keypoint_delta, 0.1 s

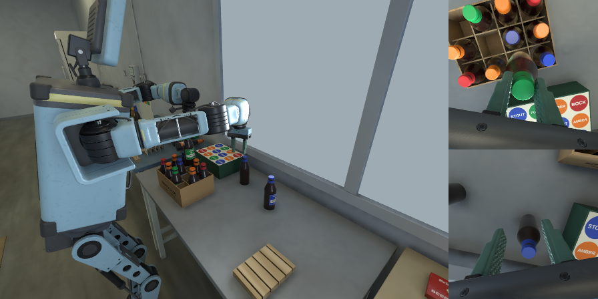R 59 455 960, -4 99 -10, -88 1 47, 47. L -209 392 1036, -17 98 -4, -22 1 98, 29. Base. Camera 1444, -1 42 91, 100 3 0

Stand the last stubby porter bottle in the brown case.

R500500500 L502511500507500471494500527 B500500500
